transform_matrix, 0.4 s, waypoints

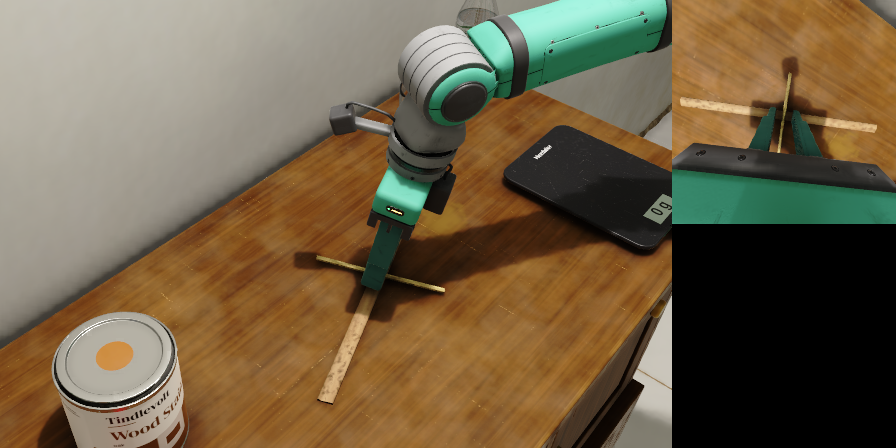R 124 -607 880, 6 -16 -99, -92 -38 0, 30. Camera 657 -231 1537, -57 -47 -67, -66 75 3
matrix: 0.376 -0.924 0.064 0.124 -0.910 -0.381 -0.160 -0.607 0.172 0.002 -0.985 0.880; gripper: 0.030

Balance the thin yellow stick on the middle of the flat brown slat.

matrix: 0.375 -0.925 0.064 0.123 -0.911 -0.381 -0.160 -0.605 0.172 0.002 -0.985 0.917
